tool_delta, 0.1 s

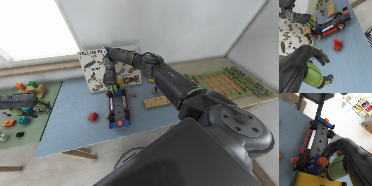R -160 478 416, 0 100 -2, 2 -2 -100, 26, tips 15 27 124, 24 67 126, 6 67 125, -10 40 66, -21 39 59. L -466 410 200, -1 100 0, -84 -1 -55, 33, tips 16 -23 124, 24 -70 126, 6 -71 125, -10 -41 66, -21 -39 59. Base. Camera 588, 0 78 62, 100 0 0

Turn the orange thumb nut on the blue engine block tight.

R501498500501501498495t500502500i500498500m500496500r500500500l500500500 L500500500500500500499t500500500l501500499 B500500500
